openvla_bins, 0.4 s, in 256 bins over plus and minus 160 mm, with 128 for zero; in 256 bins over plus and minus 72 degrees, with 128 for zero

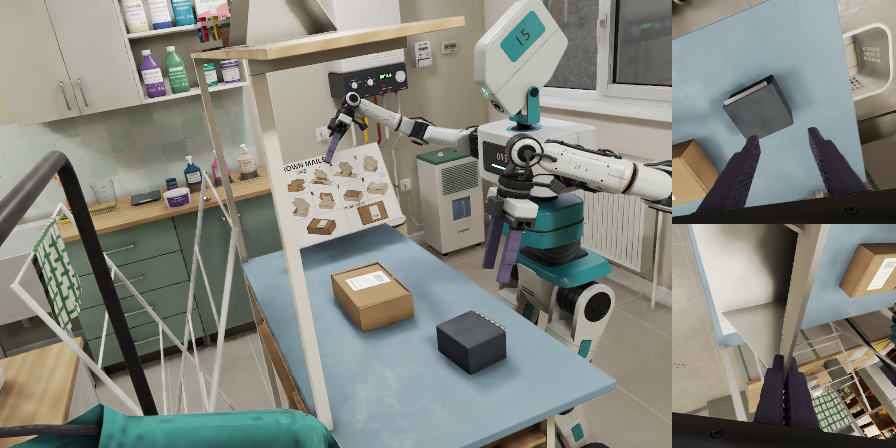R -33 -233 1880, -34 90 -28, 25 -20 -95, 3. L 341 98 1096, -11 94 32, 15 33 -93, 60. Base. Camera 773, -15 -92 -36

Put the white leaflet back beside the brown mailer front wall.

128 121 123 128 128 128 0 128 128 128 128 128 128 120 128 128 128
